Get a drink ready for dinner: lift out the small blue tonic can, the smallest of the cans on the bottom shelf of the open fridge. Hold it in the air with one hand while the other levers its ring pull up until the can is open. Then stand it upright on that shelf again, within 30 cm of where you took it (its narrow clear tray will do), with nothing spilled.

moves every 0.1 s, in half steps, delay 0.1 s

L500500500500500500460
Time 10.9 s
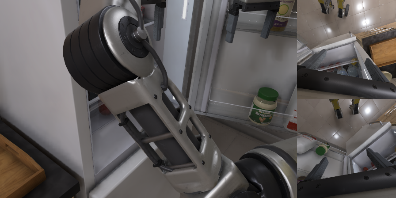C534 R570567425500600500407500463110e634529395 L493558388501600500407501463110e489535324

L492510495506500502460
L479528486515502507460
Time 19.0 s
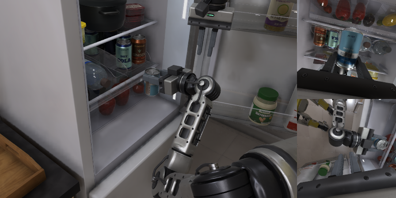C534 R542581425500600499406500533018e608537397 L509610446427518566433500425049e521648365

R462548505500520502500e473532518 L573524434502496502500e536528473
R471550508502510502500e482530521 L572522437500496502500
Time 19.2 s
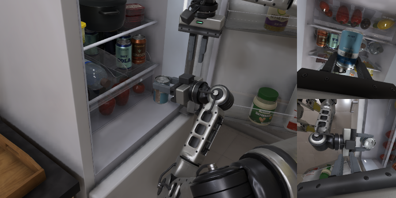C534 R537586426500600499410501543018e604541399 L517613439426517565434500425049e525652362

R481556509e489524519 L562520445500496500500e552524470
R489560513500500500500 L547514458e552520470
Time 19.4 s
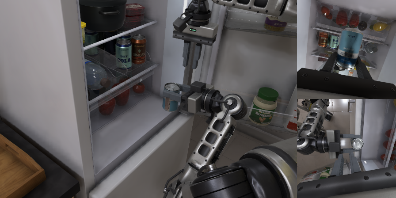C534 R534592427500600500411500545018e601544401 L524615432425517564435500424049e528655359

R495554512 L526508478500498500500
R495546512e502522524 L508502493
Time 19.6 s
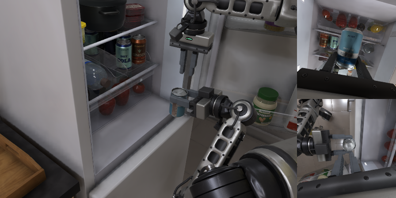C534 R533598428500600500411500545018e601546403 L528617428425517563436500423049e534657356

R497526508e503518520
R500508502
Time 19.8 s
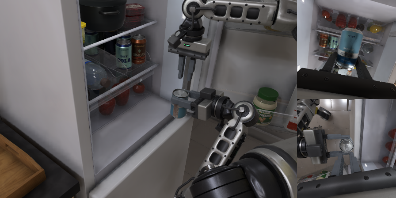C534 R532603429500600500411500545018e601549405 L529617428424518563436500423049e535657355

hold
hold
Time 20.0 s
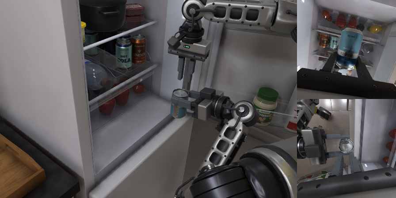C534 R533603429500600500411500545018e601550406 L529617428424518563436500423049e535657355

R498506498492502505500
R496512494483502509500
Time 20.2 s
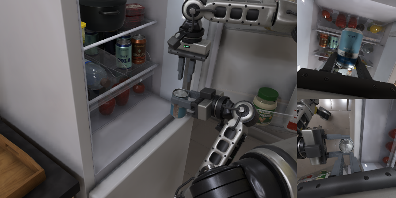C534 R532604429499600498411500545018e601550407 L529617428424518563436500423049e535657355

R493518492475502512500
R493520490471502514500
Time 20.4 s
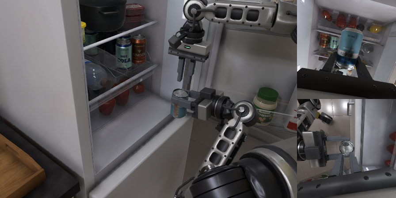C534 R532605428495600491411500546018e602551408 L529617428424518563436500423049e535657355

R493520490471502516500
R493518490471502514500
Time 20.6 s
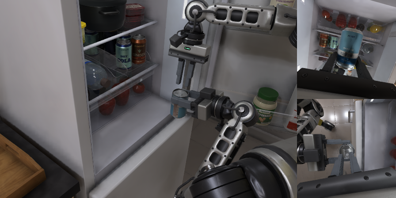C534 R531607427490597480411500546018e604554412 L529617428424518563436500423049e535657355

R495516492479502510500
R496514496486502507500
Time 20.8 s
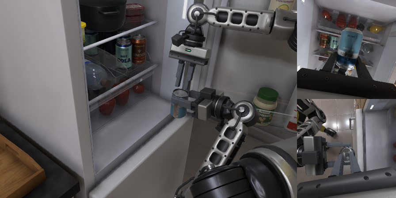C534 R530609426485594470412501547018e605557415 L529617428424517563436500423049e535657355

R498514498
R500516500498500502500
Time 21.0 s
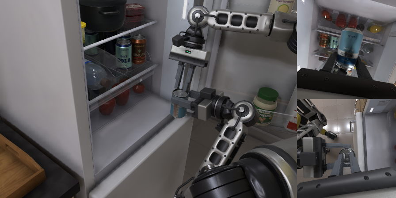C534 R530611426483593467412500548018e606559417 L529617428424517563436500423049e535657355

R502516500
R502512500
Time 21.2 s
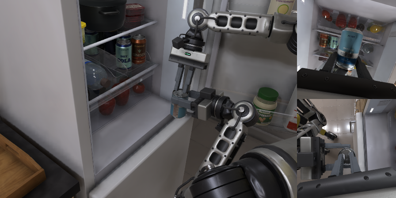C534 R530613426482593467412500548018e607561418 L529617428424517563436500423049e535657355

R500506500
hold
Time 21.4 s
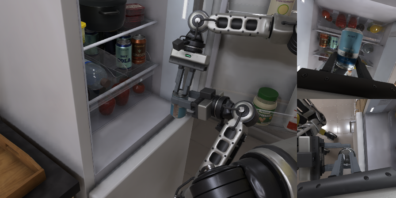C534 R530613426482593467412500548018e607561418 L529617428424518563436500423049e535657355

hold
R500502500500500500492
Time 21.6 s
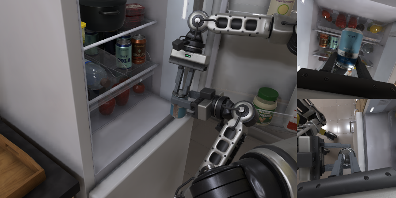C534 R530613426482593467412500548018e607561418 L529617428424518563436500423049e535657355

hold
hold
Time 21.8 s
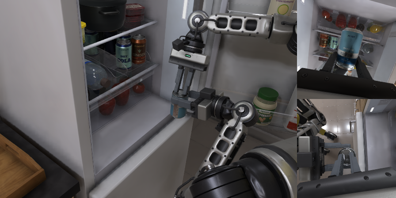C534 R530613426482593467412500548012e607561418 L529617428424518563436500423050e535657355

hold
hold
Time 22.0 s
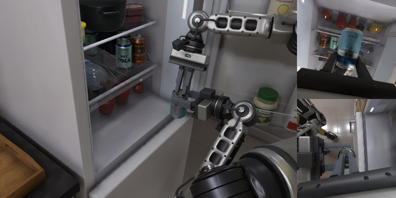C534 R530613426482593467412500548012e607561418 L529617428424518563436500423049e535657355

R500502500500500500497
hold
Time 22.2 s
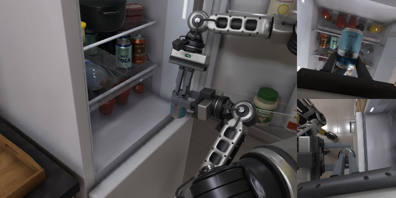C534 R530613426482593467412500548012e607561418 L529617428424518563436500423049e535657355

R500500500
R500498500
R500496500502500498500
R500496498508500495500
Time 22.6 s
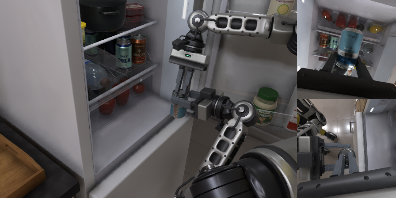C534 R530613426482592466412500548012e607561418 L529617428424518563436500423049e535657355

R500496498514500493500
R500494498516500493500
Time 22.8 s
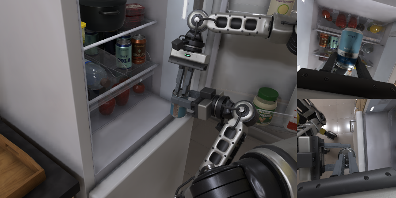C534 R530613426484594469412501548013e607560417 L529617428424517563436500423049e535657355

R500494500515500491500
R500494500512500493510
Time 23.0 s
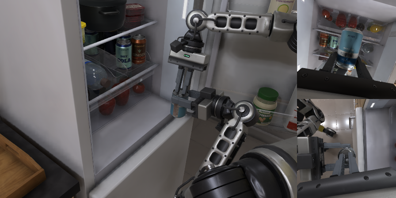C534 R530613426486596475412500548013e606558416 L529616428424517563436500423049e535657355

R500496500506500498505
hold
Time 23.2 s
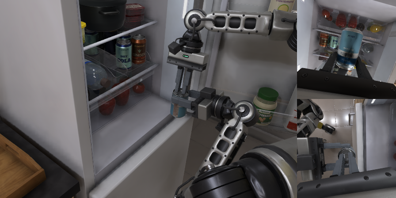C534 R530612426489597479412501548018e604557414 L529616428424517563436500423049e535657355

hold
R502500506502500498483
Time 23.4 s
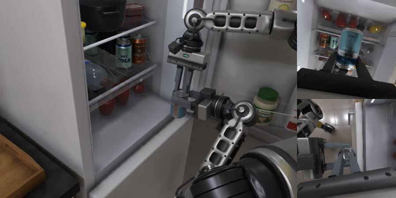C534 R530612426489597480412500548017e604556414 L529617428424517563436500423049e535657355

R507498518508500495500
R512498529515502491500
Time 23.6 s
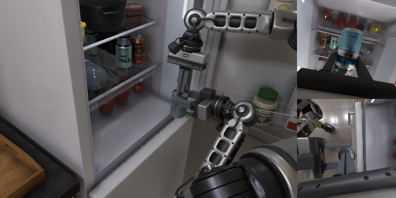C534 R530612426490598481412500548000e604556414 L529617428424518563436500423049e535657355

R515500535519502489500
R512506529517502491500e491490485
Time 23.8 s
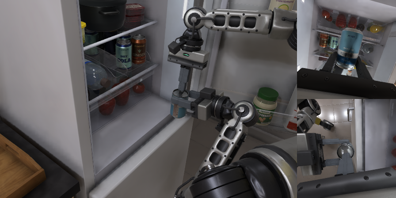C534 R532612430493599486413501548000e603556413 L529617428424518563436500423049e535657355

R505512516512502495500
R500510500
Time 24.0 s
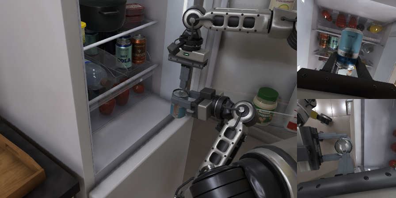C534 R533612433497600493413501549000e602555411 L529617428424517563436500423049e535657355

R495506490
R493504484
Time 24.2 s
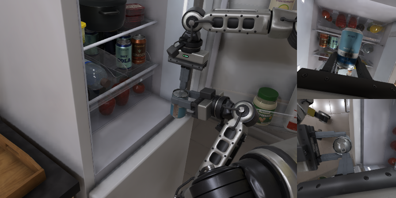C534 R533613433497600495413500550000e602554411 L529617428424518563436500423049e535657355

R491504481498500500500
R488504479496500500500
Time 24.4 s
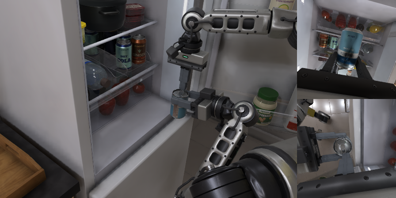C534 R533613433497600495413500550000e602554410 L528617428424518562437500423049e535657355

R486504475494498502500
R486504475492498503500
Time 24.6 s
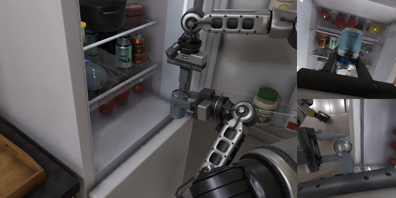C534 R532613432498600496414500550000e601554410 L528617427423518562437500422050e535658355

R488504477
hold
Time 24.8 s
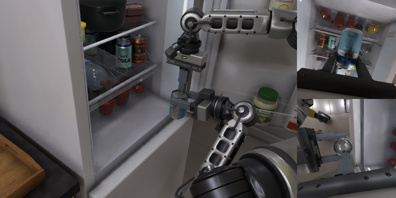C534 R532613431497600495414500550000e601554410 L528617427423518561438501422050e535658355

hold
R486504473492498505500
